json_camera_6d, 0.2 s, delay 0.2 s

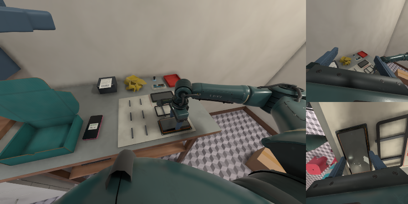R 114 100 533, 0 71 70, -22 -68 70, 71. L -205 -139 150, 42 -53 73, 87 45 -17, 110. Base. Head -13 45. Camera 489, 0 -71 -70
{"right": {"position": [0.114, 0.100, 0.533], "rotation": [-0.975, 0.153, -0.160, -0.221, -0.683, 0.697], "gripper": 0.071}, "left": {"position": [-0.205, -0.139, 0.150], "rotation": [0.239, -0.715, -0.657, 0.874, 0.453, -0.175], "gripper": 0.110}, "base": [0.000, 0.000, 0.000], "head": [-0.229, 0.780]}

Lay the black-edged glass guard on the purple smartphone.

{"right": {"position": [0.117, 0.105, 0.536], "rotation": [-0.975, 0.154, -0.159, -0.221, -0.679, 0.700], "gripper": 0.069}, "left": {"position": [-0.205, -0.139, 0.150], "rotation": [0.239, -0.715, -0.657, 0.874, 0.453, -0.175], "gripper": 0.110}, "base": [0.000, 0.000, 0.000], "head": [-0.229, 0.780]}
